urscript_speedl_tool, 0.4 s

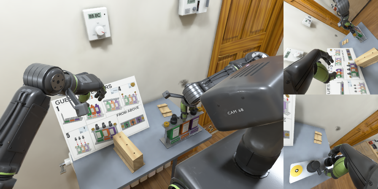R 181 574 633, 0 100 -1, 18 1 98, 45, tips 15 16 125, 23 76 125, 6 77 125, -10 40 63, -21 39 57. L -182 357 477, -21 90 37, -68 14 -72, 31, tips 15 -24 124, 24 -70 125, 6 -70 125, -10 -40 66, -21 -39 60. Base. Camera 1625, -2 58 82, 100 4 0

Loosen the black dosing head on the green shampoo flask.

speedl(in_tool([0.000, 0.000, -0.046, 0.00, -0.01, -0.04]), a=5) # right
rq_move(138) # right
set_thumb([0.001, 0.002, -0.001]) # right
set_index([0.000, 0.000, 0.000]) # right
set_middle([0.000, 0.000, 0.000]) # right
set_ring([0.000, -0.001, 0.006]) # right
set_little([-0.001, -0.001, 0.005]) # right
speedl(in_tool([-0.001, 0.001, 0.001, 0.00, 0.00, 0.00]), a=5) # left
rq_move(171) # left
set_thumb([0.000, 0.000, 0.000]) # left
set_index([0.000, 0.000, 0.000]) # left
set_middle([0.000, 0.000, 0.000]) # left
set_ring([0.000, 0.000, 0.000]) # left
set_little([0.000, 0.000, 0.000]) # left
set_base([0.000, 0.000, 0.000])
